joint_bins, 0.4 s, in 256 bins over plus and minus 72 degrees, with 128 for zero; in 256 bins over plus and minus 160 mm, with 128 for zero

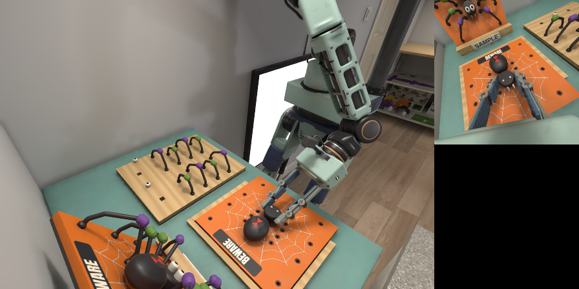R joints -9 56 40 126 56 -72 152, 498 224 32, 76 -13 -64, -17 -99 0, 40. Torso joints 417. Camera 848 439 486, -50 -66 -57, -80 60 2

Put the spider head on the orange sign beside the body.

128 129 127 127 127 128 129 63 128
